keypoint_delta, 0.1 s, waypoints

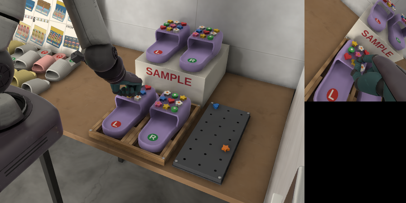R -90 564 759, -2 100 -5, 46 5 88, 0, tips 33 78 94, 29 109 122, 6 40 64, -10 38 58, -22 38 54. Base. Camera 656, 0 59 80, 100 0 0

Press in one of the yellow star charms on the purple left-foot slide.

R496518490501499501501499500t500500501i500501500m500500500r500500500l500500500 B500500500
